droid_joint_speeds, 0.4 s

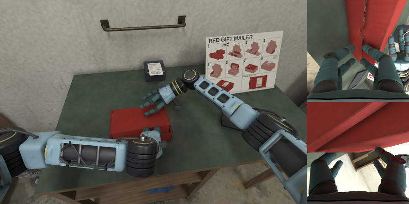R joints 53 26 -55 61 113 -71 -142, 554 -36 101, -8 86 -50, -88 18 44, 79, tips 19 -48 131, 19 47 131, -19 48 131, -19 -48 131. L joints 65 19 -95 123 25 -87 -78, 393 -53 93, 58 -22 -78, 81 3 59, 16, tips 19 18 132, 19 -14 131, -19 -14 131, -19 14 131. Torso joints 656. Base. Camera 132 -11 595, 66 -9 -75, -14 -99 0

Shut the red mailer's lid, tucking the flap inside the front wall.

[-0.06, 0.04, 0.04, 0.07, -0.03, 0.01, -0.25, 0.33, 0.000, 0.000, 0.000, 0.000, 0.000, 0.000, 0.000, 0.000, 0.000, 0.000, 0.000, 0.000, 0.15, 0.22, 0.58, -0.20, 1.21, -0.06, -0.48, 0.89, 0.000, -0.014, -0.003, 0.000, 0.000, 0.000, 0.000, 0.000, 0.000, 0.000, 0.000, 0.000, 0.000, 0.000, 0.000, 0.000]
